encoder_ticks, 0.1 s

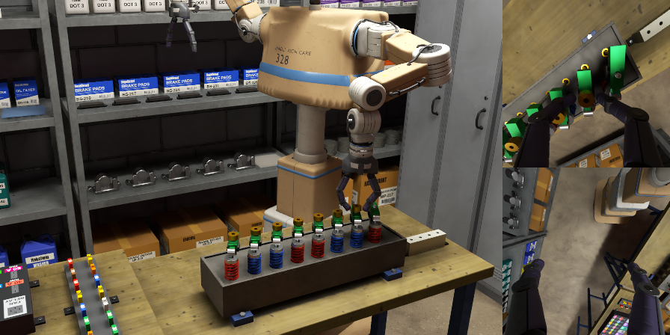R joints -12 146 32 110 -73 54 52, 312 -355 1334, 0 0 -100, 0 100 0, 126, tips 0 -74 146, 0 74 147. L joints 83 61 -100 91 -74 -4 67, 362 446 996, 0 0 -100, -60 80 0, 31, tips 0 24 146, 0 -23 147. Torso joints 670. Base. Camera 1452 1135 1582, -66 -66 -35, -71 71 0
1915,3714,2409,3300,1221,2657,2637,126,0,-74,146,0,74,147,2998,2747,907,3088,1209,2006,2806,31,0,24,146,0,-23,147,670,0,0,2048

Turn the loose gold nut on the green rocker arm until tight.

1915,3714,2409,3300,1220,2657,2636,126,0,-74,146,0,74,147,2964,2745,958,3078,1187,1993,3142,31,0,24,146,0,-23,147,670,0,0,2048
